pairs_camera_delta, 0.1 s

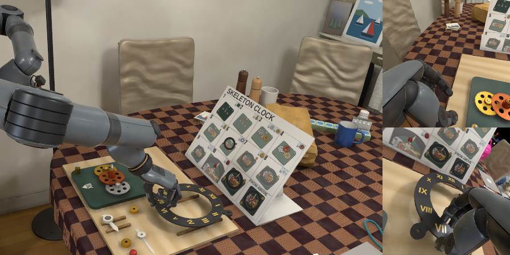R -86 208 1094, -9 88 47, 98 1 17, 25, tips 16 27 123, 26 69 124, 6 68 125, -13 42 57. L -384 2 1216, 35 93 13, -38 27 -88, 13, tips 16 -26 123, 25 -67 125, 6 -43 74, -13 -40 67. Base. Camera 736, 11 -89 -44

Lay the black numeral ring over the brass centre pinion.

R: position x=+1 y=-2 z=-1 rotation rx=-0.3 ry=+0.3 rz=-0.6 grip=-15 thumb thumb_x=+5 thumb_y=+33 thumb_z=-13 index index_x=-1 index_y=-16 index_z=-5 middle middle_x=+0 middle_y=-18 middle_z=-8 ring ring_x=+0 ring_y=-1 ring_z=+1 | L: position x=+0 y=+0 z=+0 grip=+1 thumb thumb_x=+0 thumb_y=+0 thumb_z=+0 index index_x=-1 index_y=+0 index_z=+0 middle middle_x=+0 middle_y=+0 middle_z=+0 ring ring_x=+0 ring_y=+0 ring_z=+0 | base forward=+0 left=+0 turn_left=+0.0
